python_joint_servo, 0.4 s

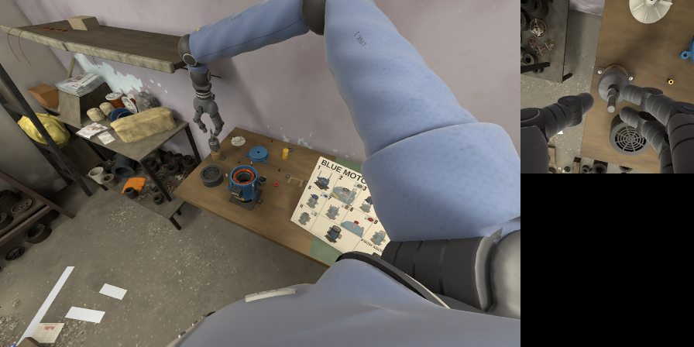R joints 109 16 -120 81 -63 20 -77, 912 -42 180, 6 7 -100, -61 -79 -9, 33, tips 0 -28 176, 15 27 178, -15 27 178. Torso joints 750. Base. Head -20 49. Camera 132 -29 712, 61 -22 -76, -34 -94 0
arm.servo_j([1.903, 0.288, -2.098, 1.407, -1.103, 0.351, -1.345])
arm.gripper.move(0.033)
arm.move_thumb(0.000, -0.028, 0.176)
arm.move_index(0.015, 0.027, 0.178)
arm.move_middle(-0.015, 0.027, 0.178)
torso.move(0.750)
base.move(0.000, 0.000, 0.000)
head.move(-0.345, 0.855)

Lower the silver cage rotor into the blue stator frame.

arm.servo_j([1.872, 0.274, -2.125, 1.399, -1.072, 0.330, -1.335])
arm.move_thumb(0.000, -0.029, 0.176)
arm.move_middle(-0.015, 0.028, 0.178)
head.move(-0.343, 0.853)
